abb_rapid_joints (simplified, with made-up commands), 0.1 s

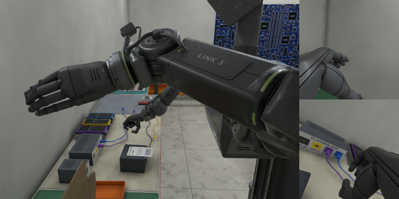R joints 81 88 -124 120 -6 -43 116, 434 -405 110, 29 5 -96, 89 -38 25, 10, tips 14 24 90, 15 55 92, 5 37 62, -8 34 56, -18 33 50. L joints 9 108 22 138 61 -63 130, 464 274 541, 70 -44 -57, -63 -75 -19, 81, tips 13 10 103, 18 -89 104, 3 -89 105, -11 -90 102, -24 -88 86. Torso joints 816. Base. Camera 280 681 681, 5 -94 -34, -100 -5 -1
T_ROB_R: MoveAbsJ [81.2,88.2,-124.1,120.1,-5.7,-42.6,115.8], v10, fine, tool0;
T_ROB_R: g_MoveTo 9.6;
T_ROB_R: Set_thumb [14.2,23.7,90.5];
T_ROB_R: Set_index [14.6,54.9,91.5];
T_ROB_R: Set_middle [5.4,37.0,62.5];
T_ROB_R: Set_ring [-8.1,33.5,55.7];
T_ROB_R: Set_little [-17.5,32.8,50.3];
T_ROB_L: MoveAbsJ [9.0,108.0,22.5,138.1,61.4,-62.8,130.1], v10, fine, tool0;
T_ROB_L: g_MoveTo 80.6;
T_ROB_L: Set_thumb [12.7,10.3,103.3];
T_ROB_L: Set_index [17.7,-89.0,104.3];
T_ROB_L: Set_middle [3.3,-89.5,105.3];
T_ROB_L: Set_ring [-10.6,-90.1,102.1];
T_ROB_L: Set_little [-23.7,-87.9,85.7];
Set_torso [815.8];
Set_base [0.0,0.0,0.0];

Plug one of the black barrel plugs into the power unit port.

T_ROB_R: MoveAbsJ [78.6,94.7,-125.0,118.1,-11.0,-28.0,108.6], v300, fine, tool0;
T_ROB_R: g_MoveTo 9.8;
T_ROB_R: Set_thumb [14.3,23.5,90.5];
T_ROB_R: Set_index [14.5,54.3,91.4];
T_ROB_R: Set_middle [5.4,37.0,62.2];
T_ROB_R: Set_ring [-8.1,33.4,55.6];
T_ROB_R: Set_little [-17.3,32.8,50.4];
T_ROB_L: MoveAbsJ [8.9,108.1,22.5,138.0,61.3,-62.8,130.1], v10, fine, tool0;
Set_base [0.1,0.0,0.0];
